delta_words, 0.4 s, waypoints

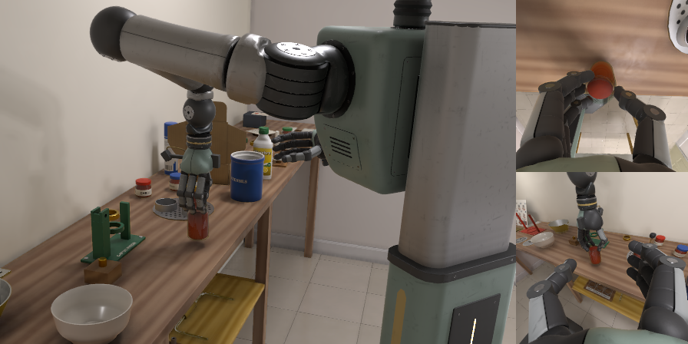R 80 365 1361, -96 20 -19, -20 0 98, 78, tips 0 -49 145, 23 47 146, 0 47 146, -23 47 146. L -127 482 1279, 0 100 0, 32 0 95, 39, tips 0 25 144, 23 -20 146, 0 -31 147, -23 -21 146. Base. Camera 590, 1 29 96, 100 -4 0

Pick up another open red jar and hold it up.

R right 0 tipaway 0 open 1t500500500i500500500m500500500r500500500 L right 76 up 120 away 38 ccw 17 close 14t500472488i500512496m500526493r500513496 B500500500
